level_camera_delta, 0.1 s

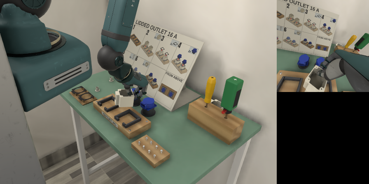R -20 496 760, -22 92 31, 95 12 30, 0, tips 15 42 124, 21 56 125, 4 55 125. Base. Camera 608, 0 54 84, 100 -1 0

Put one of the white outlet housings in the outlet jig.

R460501536502476494500t501511496i499493498m500495498 B500500500
